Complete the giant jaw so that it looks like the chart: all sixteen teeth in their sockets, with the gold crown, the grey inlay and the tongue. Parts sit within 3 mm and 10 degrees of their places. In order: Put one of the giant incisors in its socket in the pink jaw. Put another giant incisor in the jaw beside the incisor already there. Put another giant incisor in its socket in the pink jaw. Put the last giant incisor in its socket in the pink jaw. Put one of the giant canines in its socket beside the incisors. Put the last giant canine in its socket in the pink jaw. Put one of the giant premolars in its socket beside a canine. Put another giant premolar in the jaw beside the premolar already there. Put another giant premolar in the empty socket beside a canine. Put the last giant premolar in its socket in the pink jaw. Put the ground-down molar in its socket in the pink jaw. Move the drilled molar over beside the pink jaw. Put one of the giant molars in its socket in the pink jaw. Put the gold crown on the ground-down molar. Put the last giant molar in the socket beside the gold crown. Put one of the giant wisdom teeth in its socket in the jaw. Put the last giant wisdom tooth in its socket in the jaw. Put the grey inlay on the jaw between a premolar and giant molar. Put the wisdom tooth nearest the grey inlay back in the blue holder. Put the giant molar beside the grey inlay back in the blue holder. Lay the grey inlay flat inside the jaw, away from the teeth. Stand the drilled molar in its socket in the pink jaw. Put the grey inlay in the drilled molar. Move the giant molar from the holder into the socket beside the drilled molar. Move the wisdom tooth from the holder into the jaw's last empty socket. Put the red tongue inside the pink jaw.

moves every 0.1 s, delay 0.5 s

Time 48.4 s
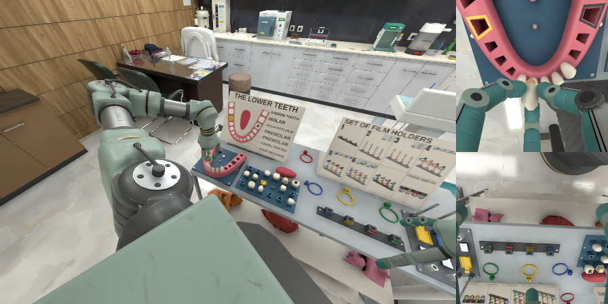C545 R603594266500600500443500582142t500418647i571541647m429541647e627545200 L479633375500600500600500493013t500514646i514493646m488493646e418548350 E554546

L500499498500500499500
hold
hold
L500498499
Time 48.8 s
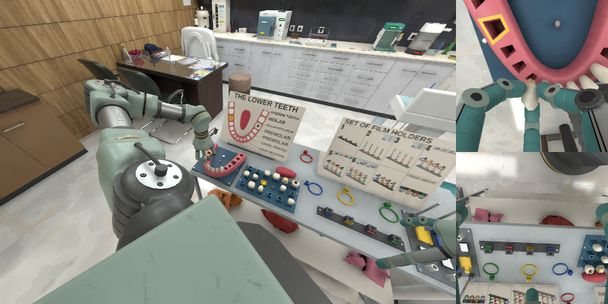C545 R603594266500600500443500582142t500418647i571541647m429541647e627545200 L473640378500600500599500487013t500514646i514493646m488493646e417548349 E554546

L500498499
L501499499499500499500
L501502498498499497500
L501506498
